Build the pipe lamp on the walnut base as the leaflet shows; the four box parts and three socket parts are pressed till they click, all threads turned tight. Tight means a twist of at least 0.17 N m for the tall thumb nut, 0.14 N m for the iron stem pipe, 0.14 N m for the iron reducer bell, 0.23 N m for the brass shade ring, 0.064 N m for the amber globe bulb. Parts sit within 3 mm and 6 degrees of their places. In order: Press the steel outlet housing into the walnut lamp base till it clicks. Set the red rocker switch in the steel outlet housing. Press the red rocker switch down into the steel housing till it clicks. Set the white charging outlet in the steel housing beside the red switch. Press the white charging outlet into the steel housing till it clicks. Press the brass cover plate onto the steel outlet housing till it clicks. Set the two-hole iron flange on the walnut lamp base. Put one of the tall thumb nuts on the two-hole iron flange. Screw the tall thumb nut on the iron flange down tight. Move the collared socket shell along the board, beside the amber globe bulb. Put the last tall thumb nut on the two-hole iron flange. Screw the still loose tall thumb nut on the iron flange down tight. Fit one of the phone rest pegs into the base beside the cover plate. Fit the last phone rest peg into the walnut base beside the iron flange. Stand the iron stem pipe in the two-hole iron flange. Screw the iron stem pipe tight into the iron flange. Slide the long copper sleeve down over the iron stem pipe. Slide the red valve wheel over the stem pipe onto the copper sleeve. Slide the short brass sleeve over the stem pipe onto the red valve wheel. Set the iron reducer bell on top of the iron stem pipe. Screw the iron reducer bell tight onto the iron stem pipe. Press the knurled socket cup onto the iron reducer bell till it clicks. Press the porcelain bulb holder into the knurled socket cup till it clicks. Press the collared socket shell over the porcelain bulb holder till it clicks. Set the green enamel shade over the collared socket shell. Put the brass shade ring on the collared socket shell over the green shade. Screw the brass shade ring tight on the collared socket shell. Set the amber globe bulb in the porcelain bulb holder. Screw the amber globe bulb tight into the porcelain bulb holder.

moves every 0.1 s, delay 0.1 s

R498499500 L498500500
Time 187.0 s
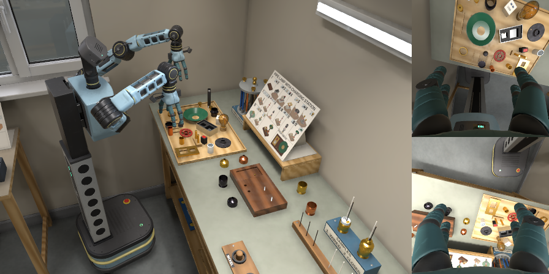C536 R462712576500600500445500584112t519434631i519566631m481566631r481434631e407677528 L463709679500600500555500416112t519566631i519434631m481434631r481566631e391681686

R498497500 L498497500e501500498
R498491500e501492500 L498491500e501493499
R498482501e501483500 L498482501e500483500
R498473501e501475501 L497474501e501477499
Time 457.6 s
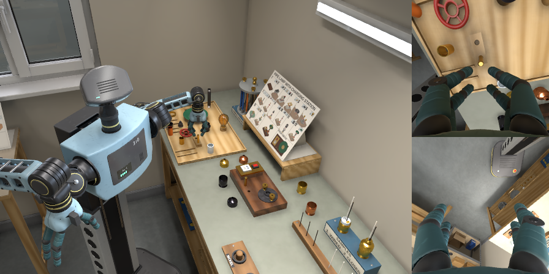C536 R415687390500600500551500586112t519434631i519566631m481566631r481434631e347653417 L491765620500600499600500506024t519520631i519480631m481480631r481520631e419727602

hold
hold
hold
hold
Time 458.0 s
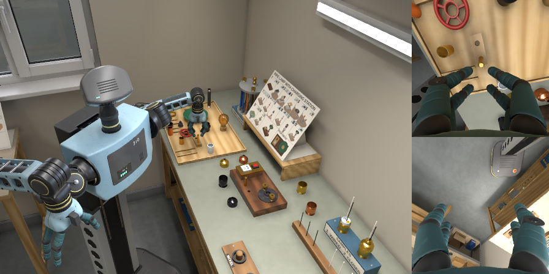C536 R415687390500600500551500586112t519434631i519566631m481566631r481434631e347653417 L491766620500600500600500506024t519520631i519480631m481480631r481520631e419727601

L501500500
hold
L501501500
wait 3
L500506500
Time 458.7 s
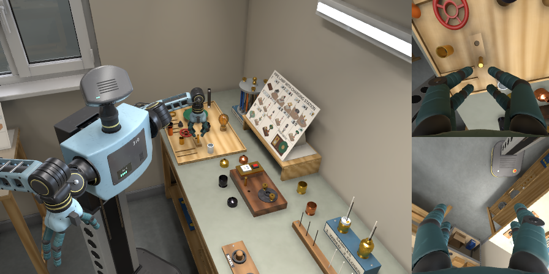C536 R415687390500600500551500586112t519434631i519566631m481566631r481434631e347653417 L491766620500600500600500506024t519520631i519480631m481480631r481520631e419727601

L501513500
L501520500
L501523500
L500522500
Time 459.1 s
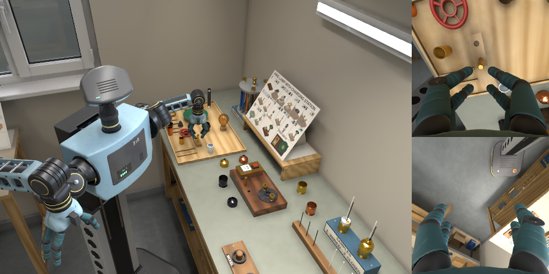C536 R415687390500600500551500586112t519434631i519566631m481566631r481434631e347653417 L491770620500600500600500506024t519520631i519480631m481480631r481520631e419728601

L500518500
L499513500
L500508500
hold
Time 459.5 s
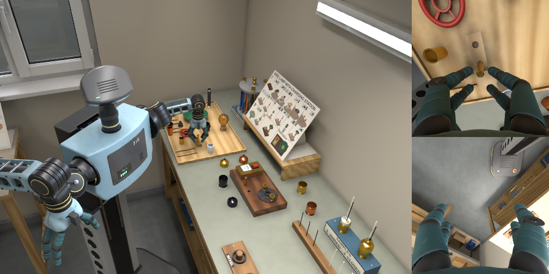C536 R415687390500600500551500586112t519434631i519566631m481566631r481434631e347653417 L491776620500600500600500506024t519520631i519480631m481480631r481520631e418729600

L500502500
hold
hold
hold
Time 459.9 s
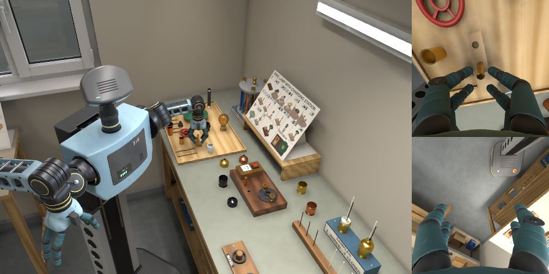C536 R415687390500600500551500586112t519434631i519566631m481566631r481434631e347653417 L491777620500600500600500506024t519520631i519480631m481480631r481520631e418729599

Lt500496501i500504501m500506500r500494500
hold
Lt500495500i500504500r500494500
Lt500494500i500506500m500506500r500494500
Lt500494500i500506500m500506500r500494500
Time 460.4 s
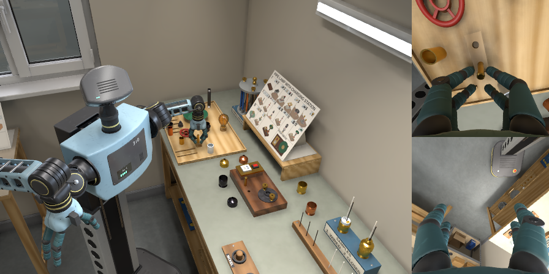C536 R415687390500600500551500586112t519434631i519566631m481566631r481434631e347653417 L491777620500600500600500506016t519516631i519483631m481485631r481514631e418729599

Lt500494500m500506500r500494500
Li500506500m500506500r500494500
Lt500499499i500501499m500506499r500494499
Lt500496498i500506498m500504498r500496498
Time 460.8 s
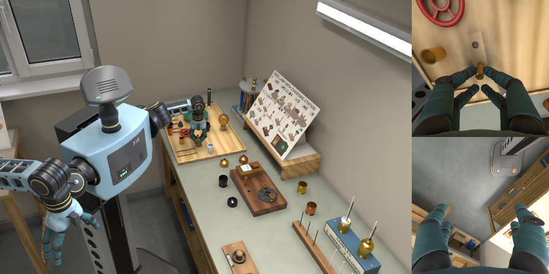C536 R415687390500600500551500586112t519434631i519566631m481566631r481434631e347653417 L491777620500600500600500506009t519511632i519487632m481491631r481508631e418729599

Lt500490496i500513494m500509495r500490495
Lt500486494i500520491m500516491r500484491
Lt500486493i500522489m500517490r500483490
Lt500487494
